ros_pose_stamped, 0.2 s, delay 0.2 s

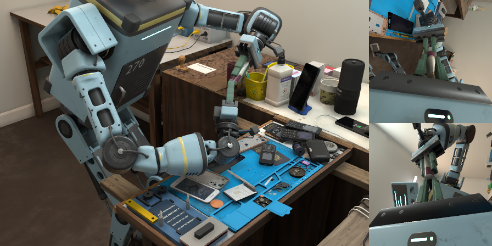R 432 6 992, -29 72 63, -30 56 -77, 11. L 435 42 1017, -6 -82 -57, -6 -57 82, 20. Base. Camera 945 -1145 1535, -45 76 -47, 86 51 0
right_pose: {position: {x: 0.4319, y: 0.0062, z: 0.9923}, orientation: {x: -0.422, y: -0.069, z: 0.204, w: 0.881}}
right_gripper: {position: 0.0108}
left_pose: {position: {x: 0.4346, y: 0.0419, z: 1.0173}, orientation: {x: 0.885, y: -0.042, z: -0.015, w: 0.464}}
left_gripper: {position: 0.0201}
base: {forward: 0.0000, left: 0.0000, turn_left: 0.000}

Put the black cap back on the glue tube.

right_pose: {position: {x: 0.4327, y: 0.0044, z: 0.9901}, orientation: {x: -0.422, y: -0.069, z: 0.204, w: 0.881}}
right_gripper: {position: 0.0258}
left_pose: {position: {x: 0.4347, y: 0.0438, z: 1.0192}, orientation: {x: 0.885, y: -0.041, z: -0.016, w: 0.464}}
left_gripper: {position: 0.0156}
